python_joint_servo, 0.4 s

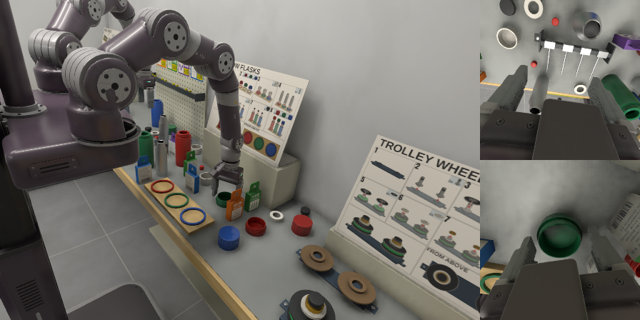R joints -7 58 39 68 1 16 -21, 448 -143 31, -1 0 -100, 45 -89 -1, 81. L joints 38 45 16 81 0 38 -38, 426 471 216, 0 0 -100, 0 -100 0, 94. Torso joints 854. Base. Camera -87 -737 598, 62 63 -46, 75 -66 10
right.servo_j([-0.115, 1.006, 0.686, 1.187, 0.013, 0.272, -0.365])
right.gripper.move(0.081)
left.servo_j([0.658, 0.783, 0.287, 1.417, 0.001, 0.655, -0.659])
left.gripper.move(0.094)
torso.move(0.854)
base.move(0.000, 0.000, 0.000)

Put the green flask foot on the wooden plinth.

right.servo_j([-0.121, 0.981, 0.693, 1.208, 0.010, 0.271, -0.353])
right.gripper.move(0.056)
